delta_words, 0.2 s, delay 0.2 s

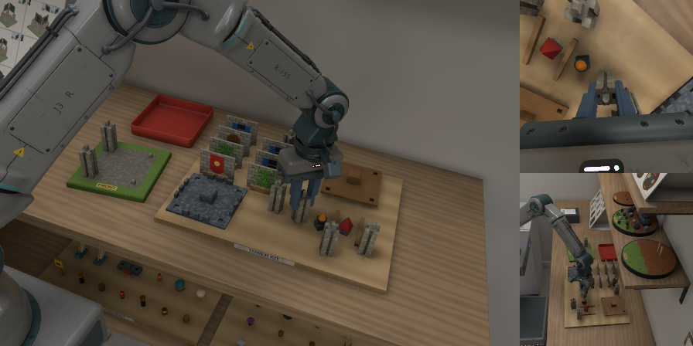R 142 617 688, 0 100 0, -93 0 -36, 23. Camera 685, 6 63 78, 100 -9 0

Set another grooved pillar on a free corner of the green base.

R up 15 near 1 close 23
